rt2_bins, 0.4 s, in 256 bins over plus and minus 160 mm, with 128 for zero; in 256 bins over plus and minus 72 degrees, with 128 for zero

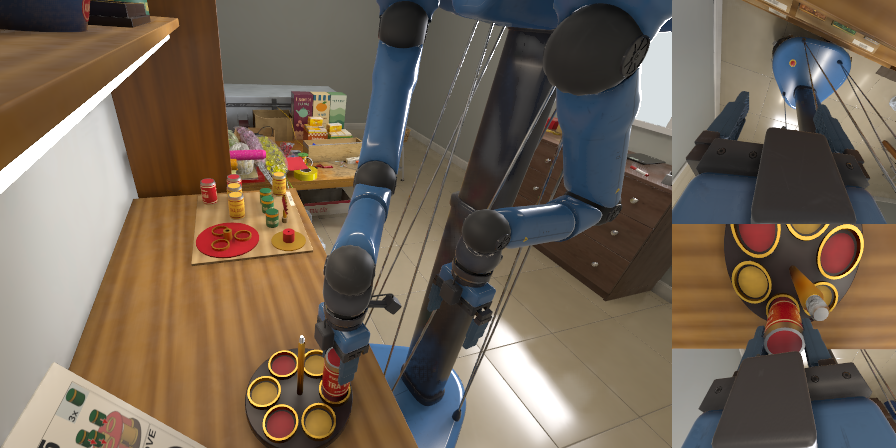R 411 189 100, 0 0 -100, 4 -100 0, 49. L 166 216 131, 0 0 -100, 0 -100 0, 94. Base. Camera 629 516 645, -42 -74 -53, -89 45 8

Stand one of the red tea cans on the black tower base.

0 128 128 127 128 128 128 155 128 128 128 128 128 128 0 128 128 128
